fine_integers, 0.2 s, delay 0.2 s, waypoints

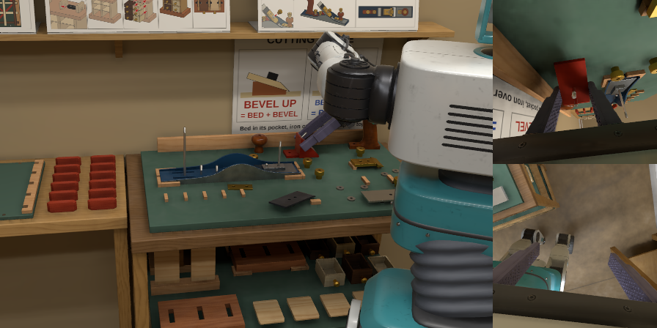R 270 -200 302, 0 0 -100, 0 -100 0, 128. L 516 392 57, -35 68 -64, -89 -45 0, 48. Base. Camera -977 162 682, 88 23 -42, 27 -96 4
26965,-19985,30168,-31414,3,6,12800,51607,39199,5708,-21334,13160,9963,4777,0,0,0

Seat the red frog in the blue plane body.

26903,-20079,30125,-31406,9,5,12800,51680,39201,8307,-21410,13085,9968,3786,-21,-6,3
